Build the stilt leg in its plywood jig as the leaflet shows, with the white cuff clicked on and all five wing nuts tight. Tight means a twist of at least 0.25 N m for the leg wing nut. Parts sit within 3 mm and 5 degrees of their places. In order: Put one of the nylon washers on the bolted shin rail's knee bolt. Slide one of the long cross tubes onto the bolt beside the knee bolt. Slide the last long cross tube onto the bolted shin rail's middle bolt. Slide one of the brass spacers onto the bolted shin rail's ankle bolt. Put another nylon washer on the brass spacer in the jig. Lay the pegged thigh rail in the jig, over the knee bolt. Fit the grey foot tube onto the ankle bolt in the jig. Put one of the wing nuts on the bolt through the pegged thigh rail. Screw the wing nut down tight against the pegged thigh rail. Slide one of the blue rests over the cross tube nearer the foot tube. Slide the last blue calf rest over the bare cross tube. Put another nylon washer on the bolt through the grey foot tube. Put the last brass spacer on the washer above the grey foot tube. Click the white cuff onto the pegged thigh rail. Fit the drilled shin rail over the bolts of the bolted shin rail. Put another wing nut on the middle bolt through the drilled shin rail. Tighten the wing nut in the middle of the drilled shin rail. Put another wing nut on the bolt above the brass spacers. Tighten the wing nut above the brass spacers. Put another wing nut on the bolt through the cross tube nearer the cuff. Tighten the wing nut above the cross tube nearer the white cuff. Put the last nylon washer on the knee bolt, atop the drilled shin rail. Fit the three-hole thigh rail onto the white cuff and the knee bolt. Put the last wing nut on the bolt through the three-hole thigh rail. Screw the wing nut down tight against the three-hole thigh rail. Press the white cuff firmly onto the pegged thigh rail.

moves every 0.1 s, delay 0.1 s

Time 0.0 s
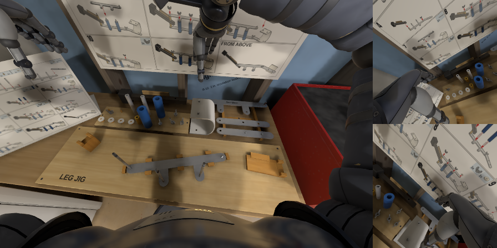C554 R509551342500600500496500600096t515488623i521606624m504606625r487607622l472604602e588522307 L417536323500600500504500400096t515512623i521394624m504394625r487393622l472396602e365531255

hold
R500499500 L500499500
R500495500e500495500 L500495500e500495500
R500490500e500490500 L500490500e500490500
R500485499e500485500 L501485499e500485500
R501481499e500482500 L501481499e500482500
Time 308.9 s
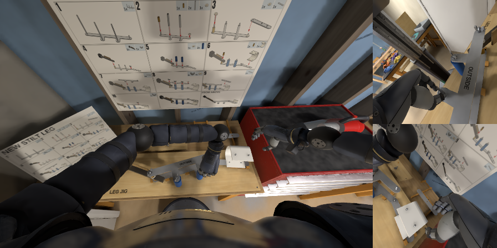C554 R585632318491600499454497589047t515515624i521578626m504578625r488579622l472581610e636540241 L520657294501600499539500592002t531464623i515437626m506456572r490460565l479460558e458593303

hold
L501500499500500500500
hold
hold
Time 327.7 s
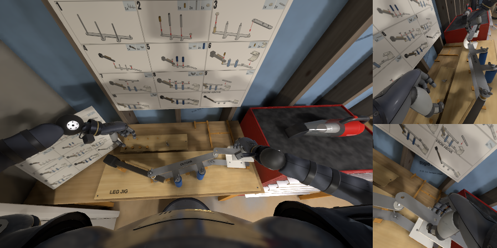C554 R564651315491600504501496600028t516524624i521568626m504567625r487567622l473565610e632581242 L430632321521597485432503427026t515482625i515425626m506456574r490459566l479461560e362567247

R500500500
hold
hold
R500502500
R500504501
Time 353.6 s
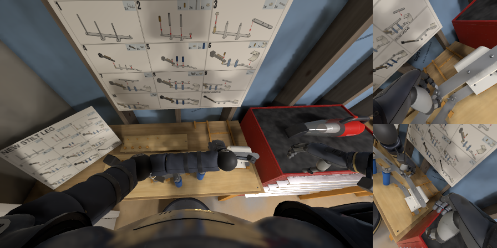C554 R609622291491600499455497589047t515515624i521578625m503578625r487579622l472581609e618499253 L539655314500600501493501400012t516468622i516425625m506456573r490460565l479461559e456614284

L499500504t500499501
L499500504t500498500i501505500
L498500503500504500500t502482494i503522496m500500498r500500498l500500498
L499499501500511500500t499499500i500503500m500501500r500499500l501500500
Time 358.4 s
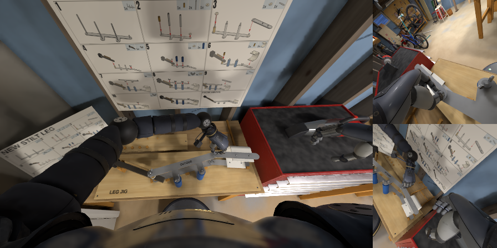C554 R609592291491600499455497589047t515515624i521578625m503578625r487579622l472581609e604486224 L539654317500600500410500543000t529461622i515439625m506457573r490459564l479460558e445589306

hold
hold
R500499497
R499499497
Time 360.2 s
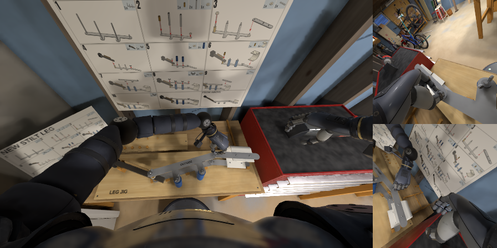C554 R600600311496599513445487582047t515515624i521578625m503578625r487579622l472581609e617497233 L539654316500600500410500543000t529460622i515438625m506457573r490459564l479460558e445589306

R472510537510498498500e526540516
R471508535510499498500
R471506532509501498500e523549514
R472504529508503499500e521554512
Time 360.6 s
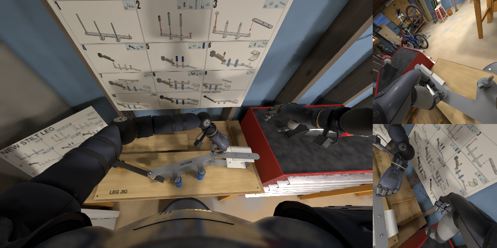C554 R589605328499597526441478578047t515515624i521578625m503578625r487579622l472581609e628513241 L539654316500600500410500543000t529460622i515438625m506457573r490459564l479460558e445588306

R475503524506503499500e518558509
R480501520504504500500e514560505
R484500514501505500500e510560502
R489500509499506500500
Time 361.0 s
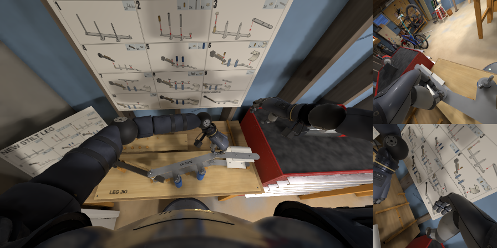C554 R579607339501594534445473579047t515515624i521578625m503578625r487579622l472581609e636537245 L539654316500600500410500543000t529460622i515438625m506457573r490459564l479460558e445589306

R494500503497506501500e500558498
R498501497496505501500e496555494
R502503492494504501500e493553491
R506505487492503502500e490552487
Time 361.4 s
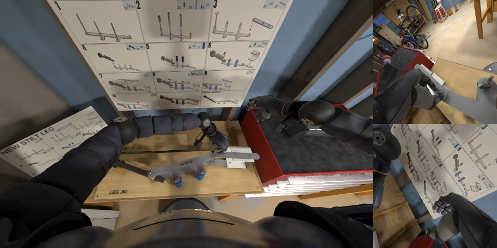C554 R576608341503596529452476584047t515515624i521578625m503578625r487579622l472581609e636562244 L539654316500600500410500543000t529460622i515438625m506457573r490459564l479460558e445589306

R508506483492502503500e487548485
R509507479491502503500e485543484
R509507477491501503500e484538485
R509507476492500503500e482534485
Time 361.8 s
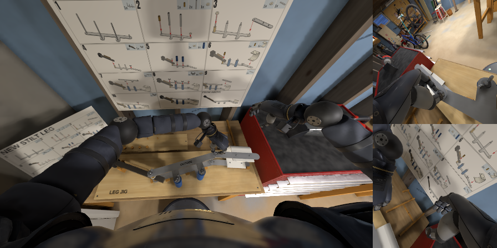C554 R579611334500599517456484588047t515515624i521578625m503578625r487579622l472581609e630583238 L539654316500600500410500543000t529460622i515438625m506457573r490459564l479460558e445589306

R509507476492499503500e483529485
R508507476493498503500e484523487
R506506478494498502500e486519488
R505505481495499502500e488515490
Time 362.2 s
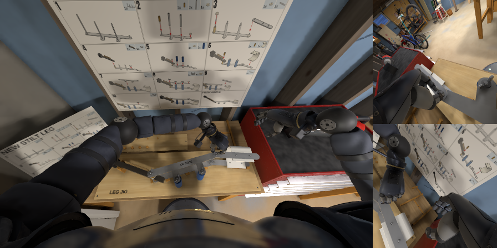C554 R583614324494600506455492589047t515515624i521578625m503578625r487579622l472581609e623597231 L539654316500600500410500543000t529460622i515438625m506457573r490459564l479460558e445589306

R504504484496499502500e490512492
R503503488497499502500e493508494
R501501492e496504497
R500500496499500500500e499501499
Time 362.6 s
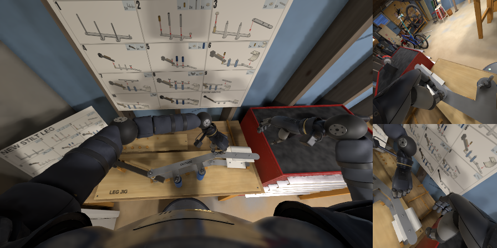C554 R585616317491600500454496589047t515515624i521578625m503578625r487579622l472581609e618603227 L539654316500600500410500543000t529460622i515438625m506457573r490459564l479460558e445589306

Re500500501
hold
hold
hold
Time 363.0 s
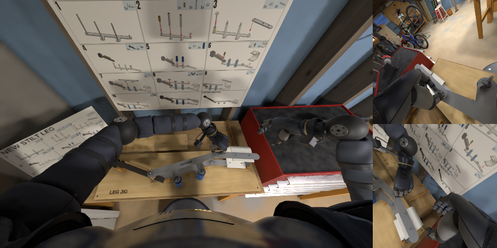C554 R586617316491600499454497589047t515515624i521578625m503578625r487579622l472581609e618603226 L539654316500600500410500543000t529460622i515438625m506457573r490459564l479460558e445589306

hold
R499499499
R499499500
hold
R499499499
hold
L499499499500500500500
hold
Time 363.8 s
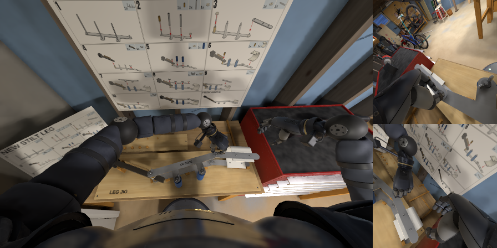C554 R585617317491600499454497589047t515515624i521578625m503578625r487579622l472581609e618603227 L539654316500600500410500543000t529460622i515438625m506457573r490459564l479460558e445589306

hold
hold
hold
L500500500500500500500
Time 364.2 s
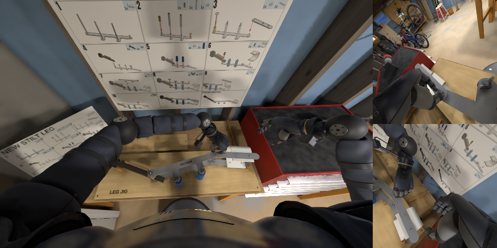C554 R586617317491600499454497589047t515515624i521578625m503578625r487579622l472581609e618603227 L539654317500600501409500542000t529461622i515438625m506457573r490459564l479460558e445589306

hold
hold
hold
R497508501500494500500 L499500498499496500500t488508502i500498500
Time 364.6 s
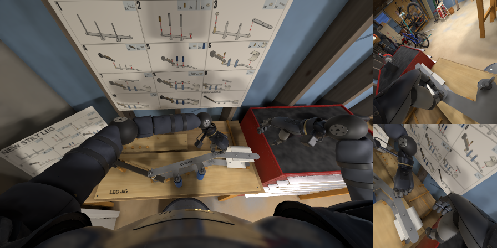C554 R586616317491600499454497589047t515515624i521578625m503578625r487579622l472581609e618603227 L539654317500600501409499541000t529461622i515438625m506457573r490459564l479460558e445589307

R493517502500488499500 L498501496499489500500t488511502i500495500r500501501l500501501
R492522503501484499500 L498501496499484500500t488515502i500492501m500500501
R491523503502481499500 L498500497500483500500t490516502i499490501r500500501l500500501
R492525502502479499500 L500500497500485500500t490513501i500491501r500500501l500500501
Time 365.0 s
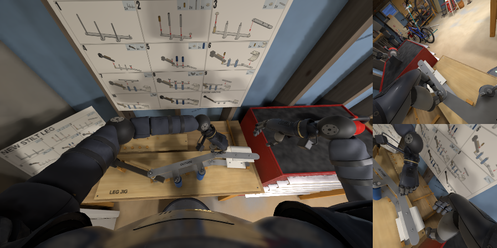C554 R583623318492600498441497581047t515515624i521578625m503578625r487579622l472581609e618603228 L539654316499600500403499526005t524467623i515437624m506457573r490460565l479461559e442588306

R492526502502477499500 L500498498500487499500t491509500i500494500
R493528503501475499500 L499490500500492500500t493505500
R492528503502474498500 L494481501500497500500t499501500i499500500e491487506
R492527503502475499500 L478480502499496500500t502498500i500501500
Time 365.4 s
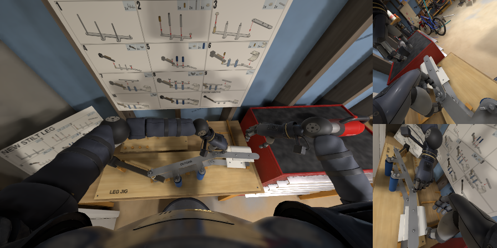C554 R580634319494600498417497556047t515515624i521578625m503578625r487579622l472581609e619603234 L539653316500600500400500507023t513480624i515427625m506457574r490460566l479461560e438588307

R492526502502477500500 L460484502497493500500
R492525502502479499500 L449487502497490499500i500501500
R492524502502481499500 L446489502496489499500t501499500
R494522501502485500500 L445490502496488499500
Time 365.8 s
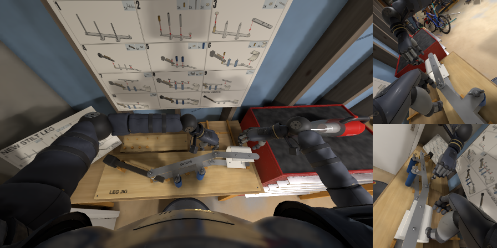C554 R577646320496600499403497523047t515515624i521578625m503578625r487579622l472581609e617604242 L524645316500600497400500497021t514479624i515428625m506457574r490460566l479461560e422583306

R497519501501488500500 L446491502496487500500e448489480
R499511500 L446491502496487499500e449487476
R500503500500498500500 L446491502495486499500e451487472
L445491501495486498500e454487468
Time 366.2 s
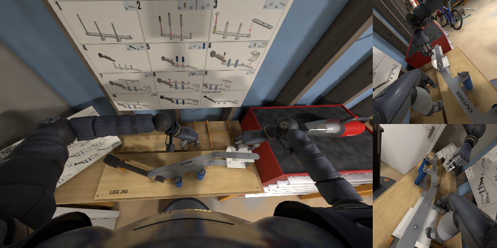C554 R575654320497600500400497505047t515515624i521578625m503578625r487579622l472581609e615607246 L500641317503600492402501478021t515478624i515428625m506457574r490460566l479461560e399579297

L445492502496486498500
L445492502496485498500
R500500500 L445492502496485498500
L445491502496486498500
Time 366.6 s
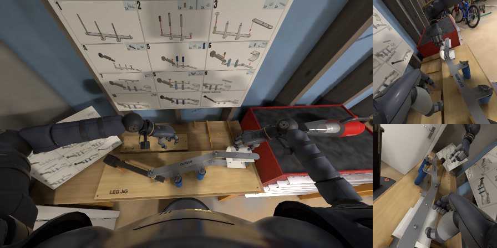C554 R575654321496600500400496505047t515515624i521578625m503578625r487579622l472581609e615607246 L477637318509599487410503457021t515478624i515428625m506457574r490460566l479461560e380573282

L446491502496487498500
L445492502497487498500
L445493502497488497500
L448494502498490497500
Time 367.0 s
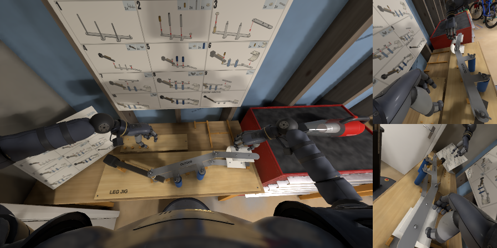C554 R575654321496600500400496505047t515515624i521578625m503578625r487579622l472581609e615607246 L453633319515598485421503439021t515478624i515428625m506457574r490460566l479461560e367566263

L454496502498491498500
L464499502498493499500
L476502501499496500500
L488502501
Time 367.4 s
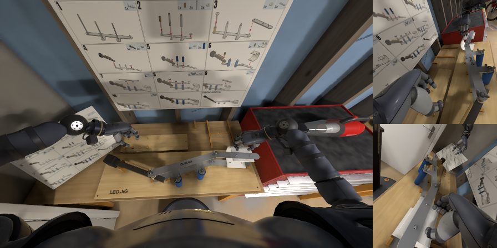C554 R575654321497600500400497505047t515515624i521578625m503578625r487579622l472581609e615607247 L433631320521596484430504429021t515478624i515428625m506457574r490460566l479461560e362561250

L496501500
L500501500500500500500
hold
hold
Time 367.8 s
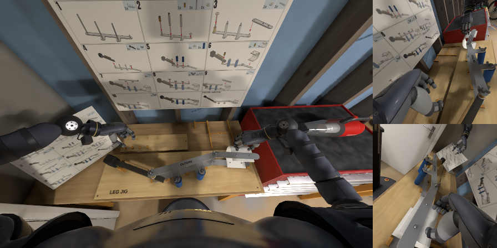C554 R575654321497600500400497505047t515515624i521578625m503578625r487579622l472581609e615607246 L430632320521596485431504428021t515478624i515428625m506457574r490460566l479461560e362560248

hold
R501500501
R501501501
hold
hold
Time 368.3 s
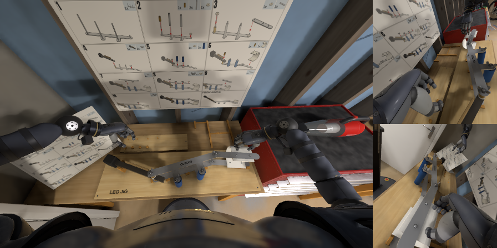C554 R575654321497600500400497505047t515515624i521578625m503578625r487579622l472581609e615607247 L430632320521596485431504428021t515478624i515428625m506457574r490460566l479461560e362560248

hold
R500503500
R500507500
R500510500
R500511500
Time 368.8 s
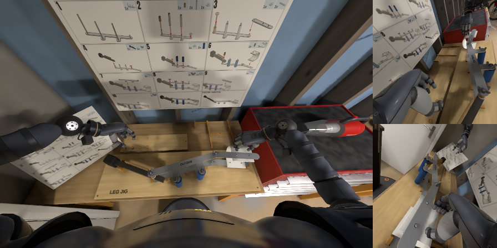C554 R575656321497600500400497505047t515515624i521578625m503578625r487579622l472581609e615607247 L430632320521596485431504428021t515478624i515428625m506457574r490460566l479461560e362560248

R500510500
R500513499 L500500500
R500515499
R500516499
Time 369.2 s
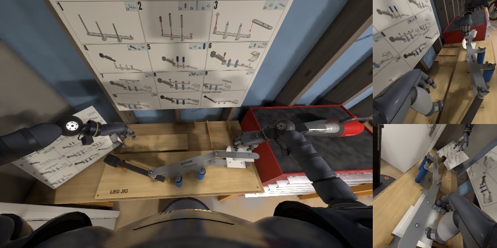C554 R576657322498600501400498505048t515515623i521578625m503578625r487579622l472581609e615608248 L430632320522596485431504428021t515478624i515428625m506457574r490460566l479461560e362561249

R501516499t500501501m501501500
hold
Rt499502502
hold
R501513499
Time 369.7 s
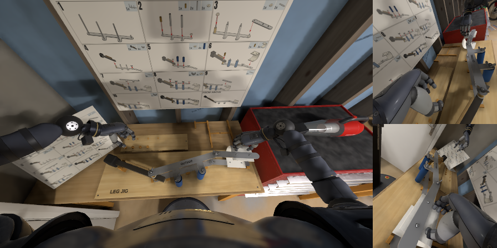C554 R576657322499600501400499505048t515515624i521578625m504578625r487579622l472581609e615608248 L430632320522596485431504428021t515478624i515428625m506457574r490460566l479461560e363561249

R501510499
R501505499
R501500499
R501495499
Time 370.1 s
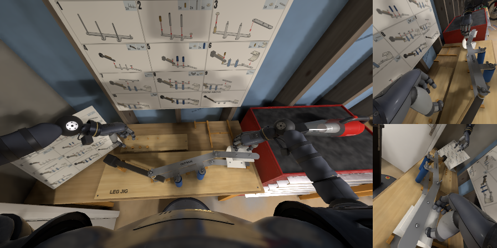C554 R576657321499600500400499505048t515515625i521578625m504578625r487579622l472581609e615607247 L430632320521596485431504428021t515478624i515428625m506457574r490460566l479461560e362560249

R500491500
R500492500t500500499
Rt500499499
R500499499
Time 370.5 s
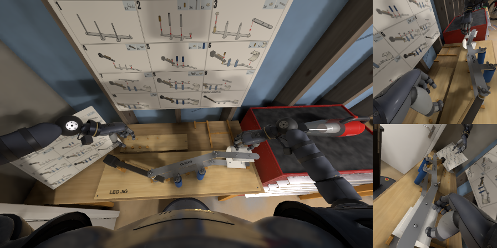C554 R576654321497600500400497505047t515516625i521578625m504578625r487579622l472581609e615607247 L430632320521596485431504428021t515478624i515428625m506457574r490460566l479461560e362560248

R500500500
R501499500
R503492497500503500500
R507484494500506500500
